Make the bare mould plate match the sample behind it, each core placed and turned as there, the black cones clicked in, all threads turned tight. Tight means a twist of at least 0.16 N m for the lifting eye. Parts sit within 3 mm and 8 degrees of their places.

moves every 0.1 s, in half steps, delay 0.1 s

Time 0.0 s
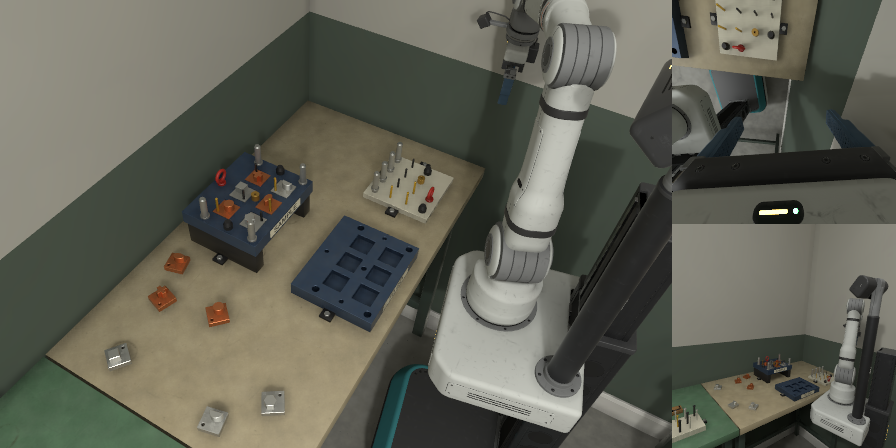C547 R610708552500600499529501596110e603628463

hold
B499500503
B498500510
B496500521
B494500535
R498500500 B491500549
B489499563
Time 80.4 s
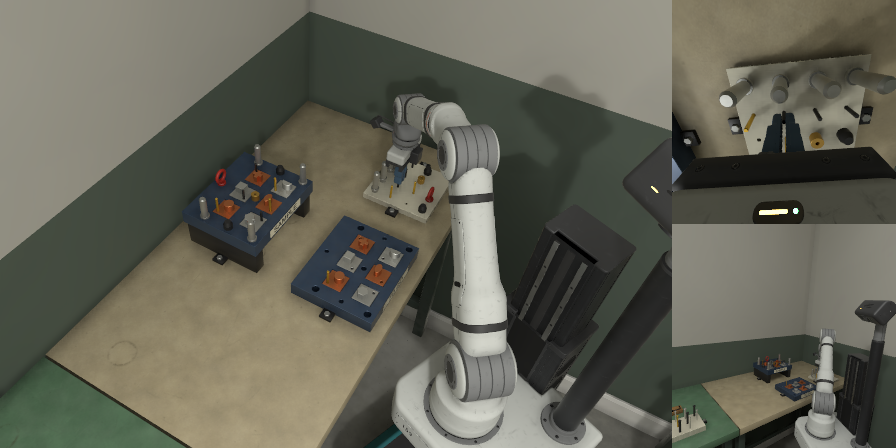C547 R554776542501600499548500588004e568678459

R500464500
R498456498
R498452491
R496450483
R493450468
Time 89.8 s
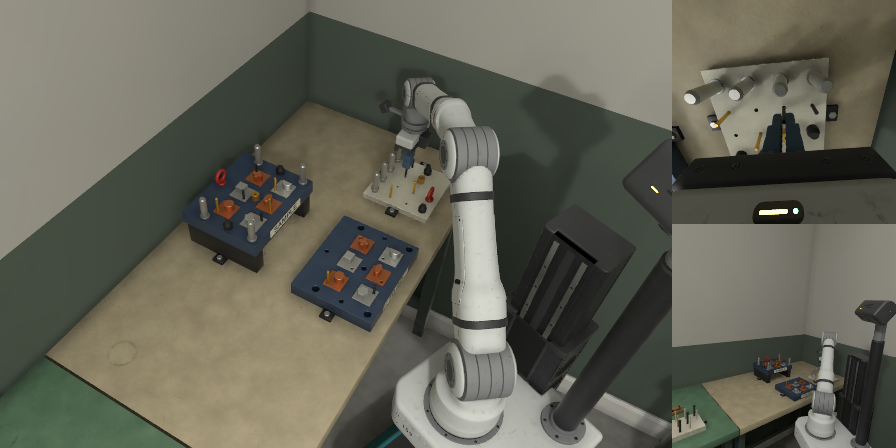C547 R559770552500600499548500588004e571682464

R481458457
R473460437
R467464417
R461470406
R458476401
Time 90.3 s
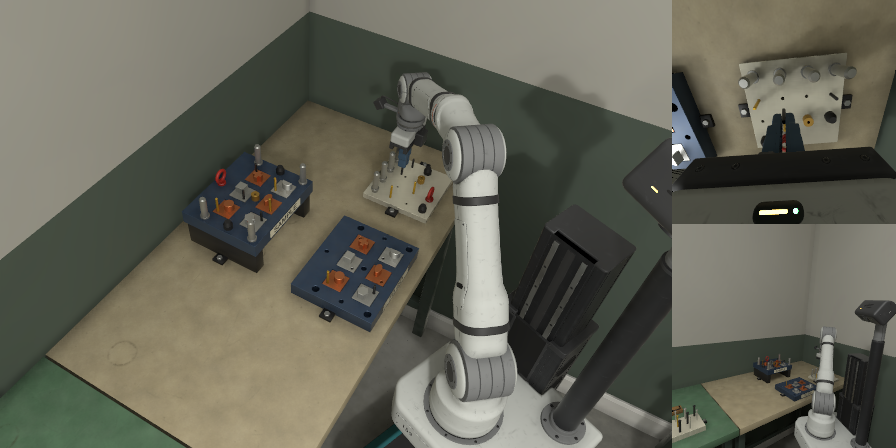C547 R554761539501600500548500588004e569672453

R458484403
R458492403
R458496403
R458498403
R458500403
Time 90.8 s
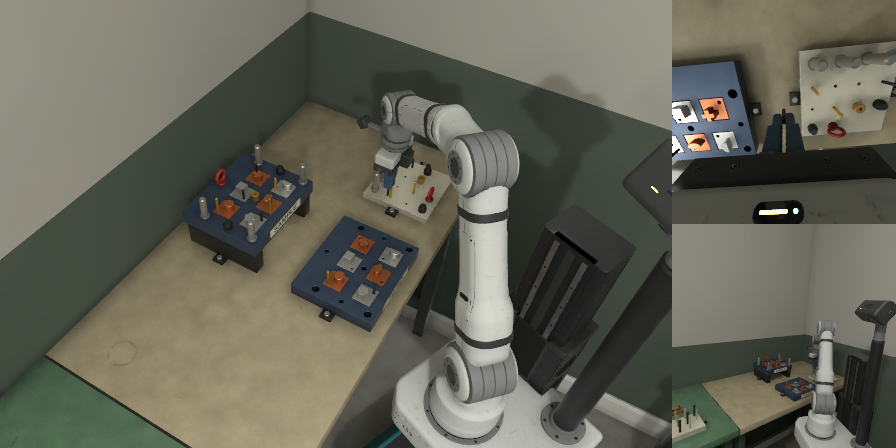C547 R543757515501600500548500588004e568661433

R458502403
R458504403
R458504403
R460506403
R460508403
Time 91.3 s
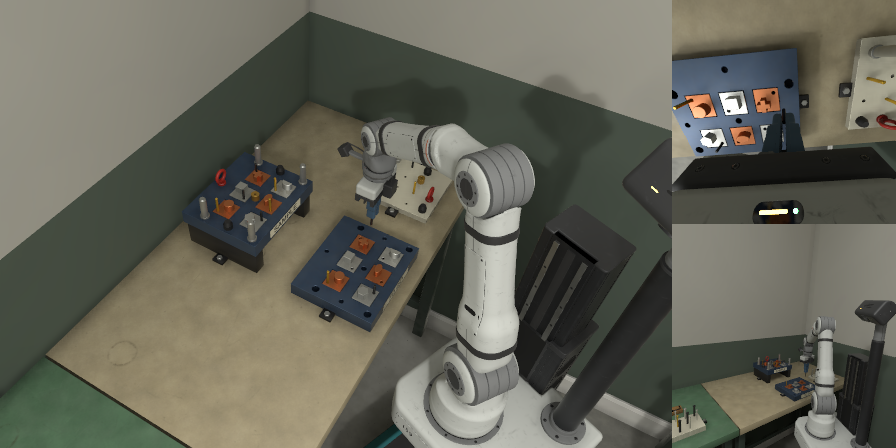C547 R532758490501600500548500588004e569655417

R462510410
R467510425
R477512446
R485516466
R492522482
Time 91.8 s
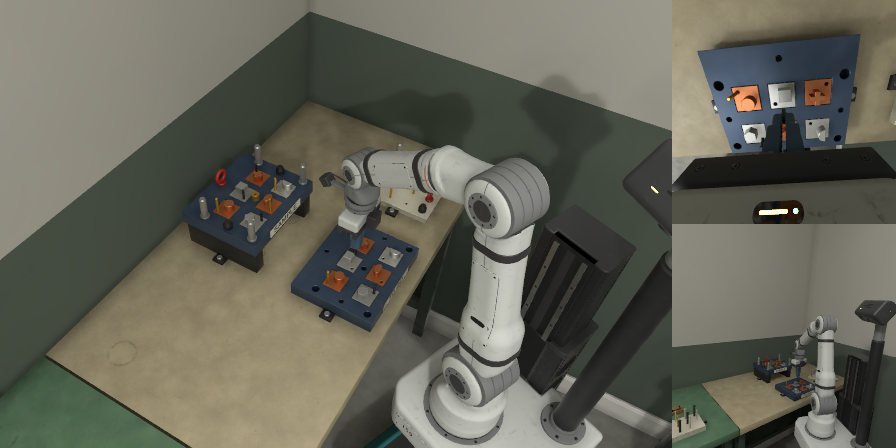C547 R524760470501600500548500588004e571653406

R495526493
R498524498
R500518500
R500510500
hold
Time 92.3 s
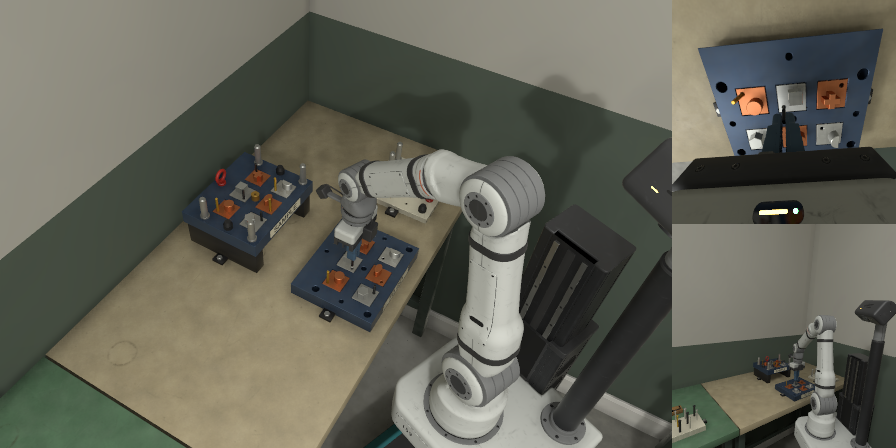C547 R523766467501600499548500588004e569653408

hold
R500500500
hold
R500502500
R500510500
R500518500
R500522500
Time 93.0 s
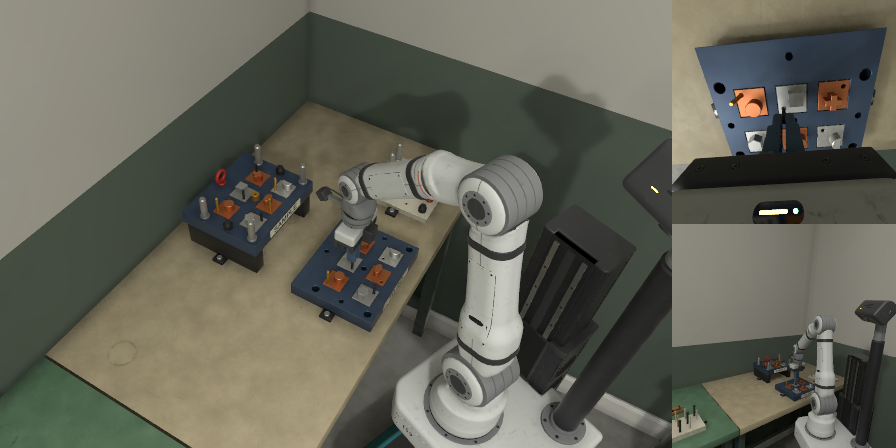C547 R523768467501600500548500588004e568654408

R500520500
R500516500
R500512500
hold
hold
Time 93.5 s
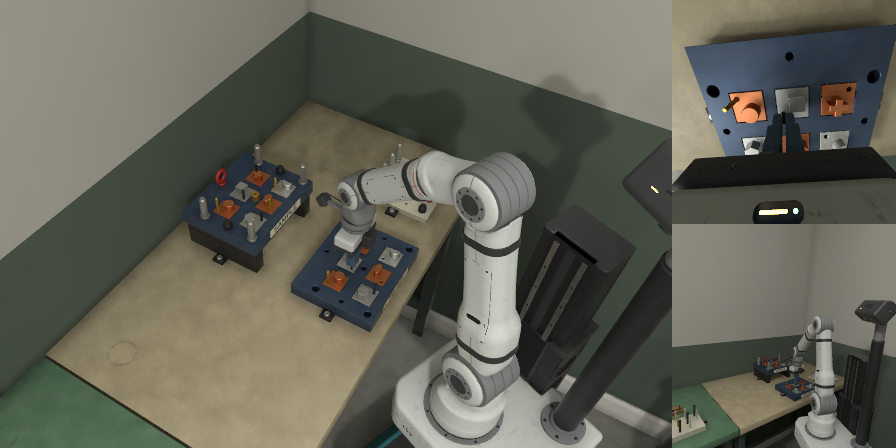C547 R523772467501600500548500588004e567654411

R500502500500498500513
hold
hold
hold
R500498500
R500486500
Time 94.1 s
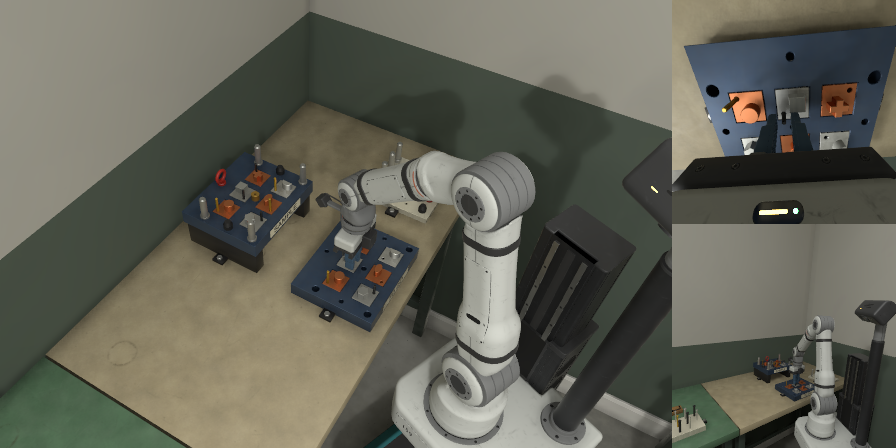C547 R523772467501600500547500588017e566654411

R500474502
R502470509
R508476518
R515484534
R520490551
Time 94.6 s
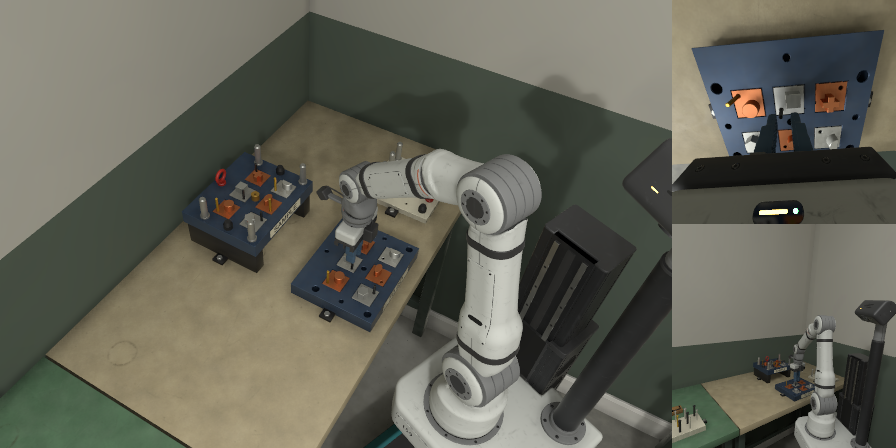C547 R523767469501600500547500588017e568654409

R528494571
R534494587
R539496596
R538498598
R539502596
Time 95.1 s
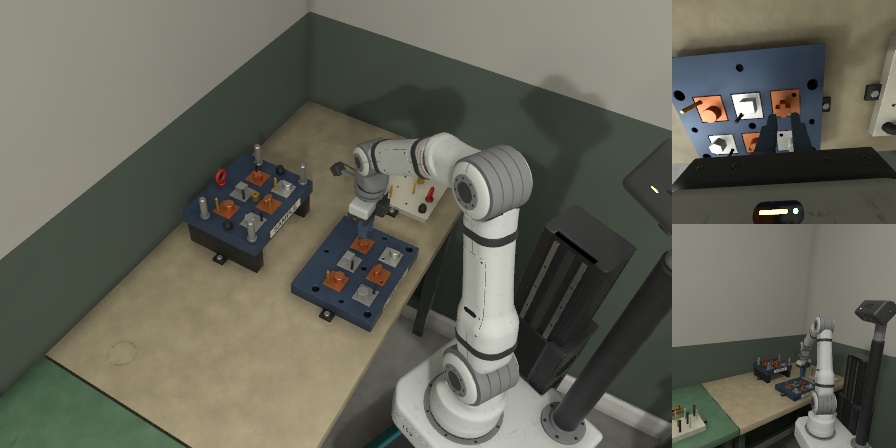C547 R531765487500600499547501588017e567656419

R539502596
R539502596
R537504596
R537506596
R537506594
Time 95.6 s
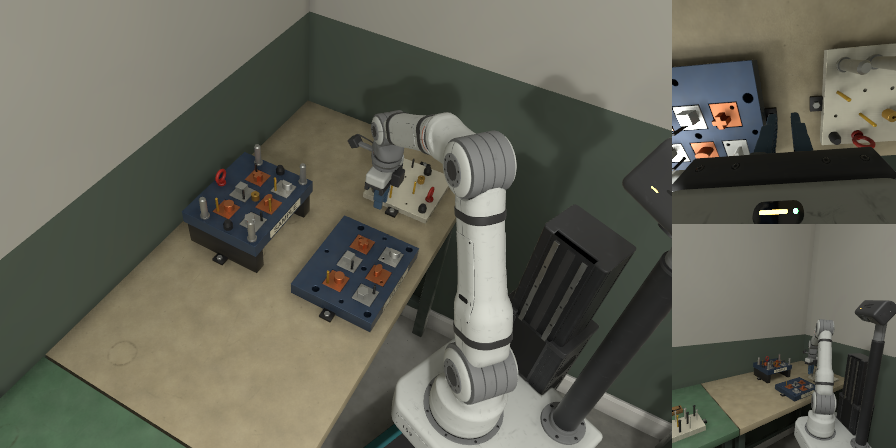C547 R540766511500600499547501588017e566662435

R532508581
R525512563
R515516542
R511520527
R505526513
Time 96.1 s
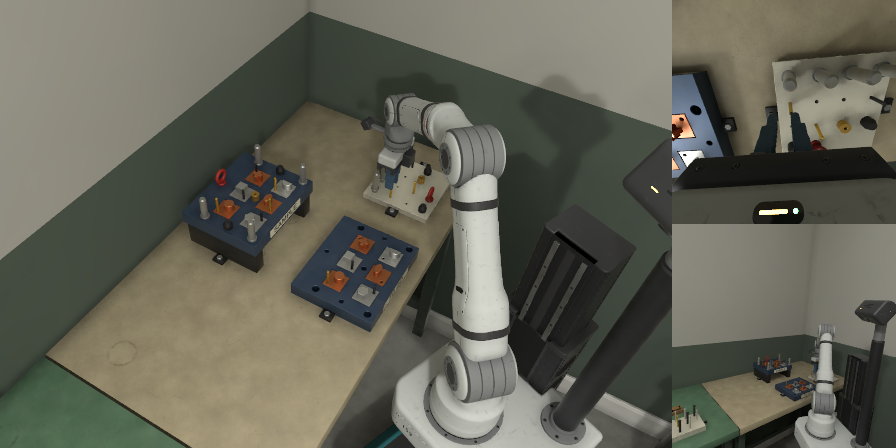C547 R548768530500600499547501588017e567670449

R501530504
R500528500
R498520500
R498510498
hold
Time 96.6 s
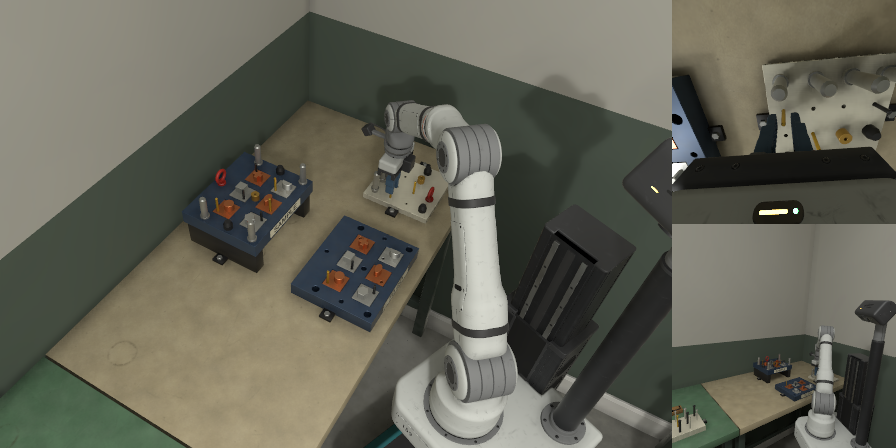C547 R548775532501600499547500588017e567672452

R500500500
hold
hold
R500498500500502500482
hold
R500500500500500500500
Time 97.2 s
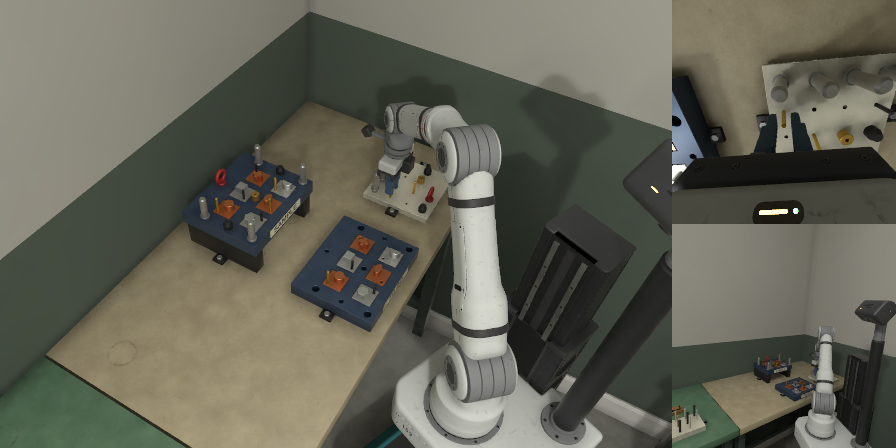C547 R548775532501600499548500588016e566672452

hold
hold
hold
R500496500
R500490500
R500482500
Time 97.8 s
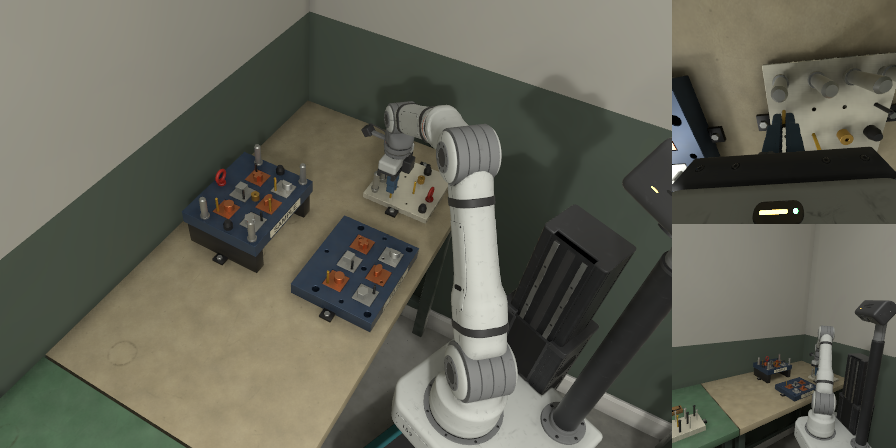C547 R548775532501600499548500588004e567672452

R500476498
R499474494
R497474487
R496474472
R494472452
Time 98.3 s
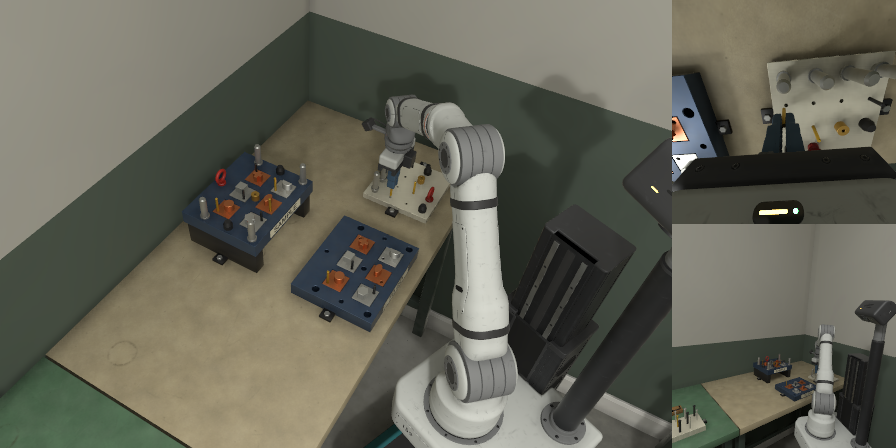C547 R548769530500600499548500588004e567670449

R493472429
R489474408
R486476393
R486476386
R487478389
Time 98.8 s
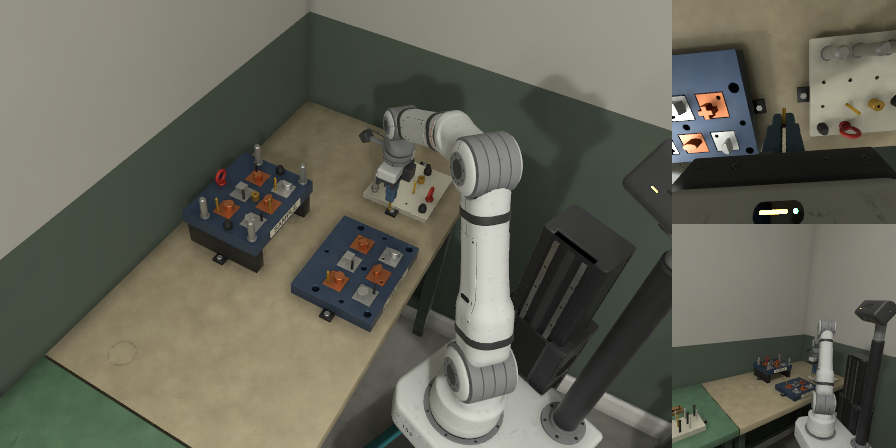C547 R545762509501600500548500588004e569661433

R487480391
R487484391
R487488389
R487494389
R487498389
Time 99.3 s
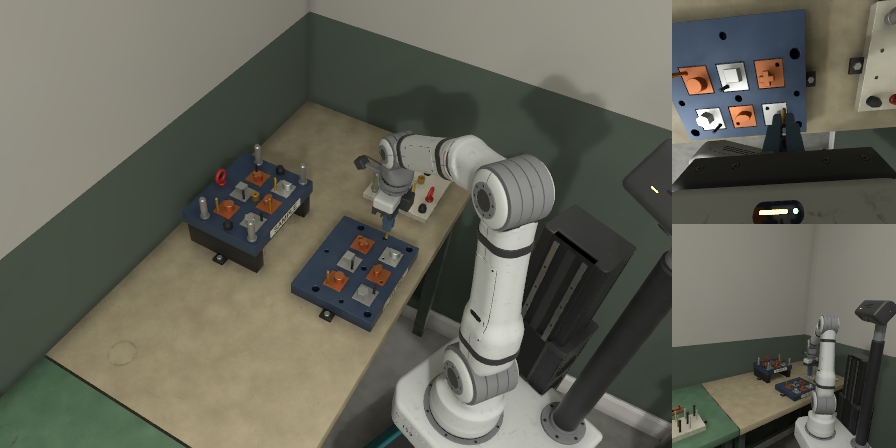C547 R542758481501600500548500588004e573653410

R487502399
R490508416
R493518439
R494528460
R496530479
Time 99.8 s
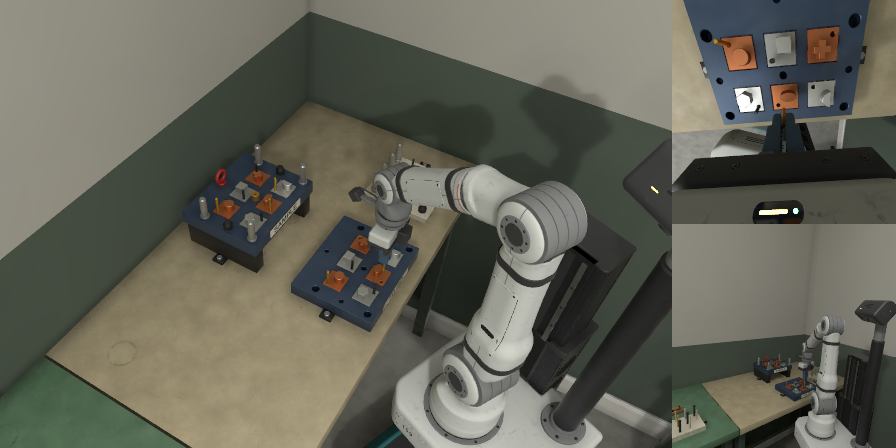C547 R540761460501600500548500588004e580652394

R498526491
R500516498
R500508500
hold
hold
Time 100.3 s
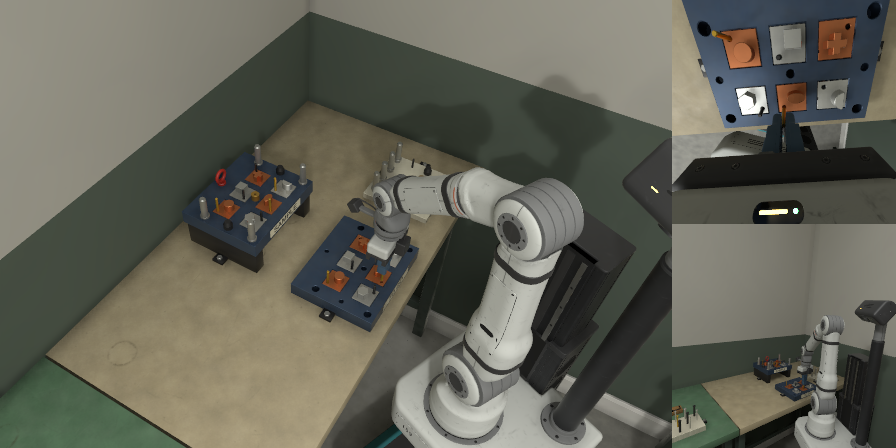C547 R539766458501600499548500588004e579652395

hold
R500508500
R500518500
R500522500
R500520502
R500516500
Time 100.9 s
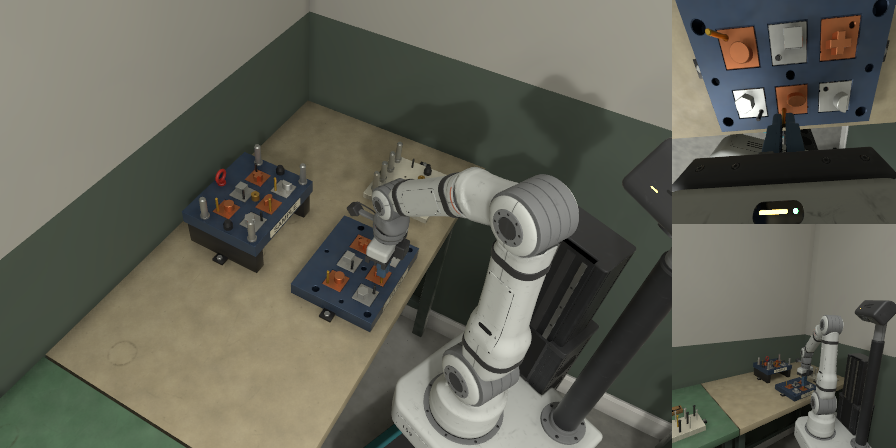C547 R539769458501600499548500588004e578652397

R500512500
R500506500
hold
hold
R500502500500500500513
hold
